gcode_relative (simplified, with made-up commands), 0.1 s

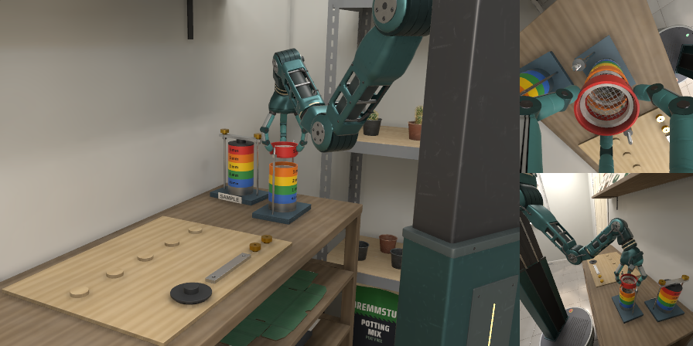R 573 -55 207, 0 0 -100, -87 50 0, 75, tips 0 -45 152, 40 23 152, -40 23 152. Base. Camera -692 769 509, 83 -49 -25, -50 -86 2

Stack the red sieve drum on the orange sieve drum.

G91 G1 X0.1 Y0.0 Z-7.0 A0.0 B0.0 C0.0 S60.6
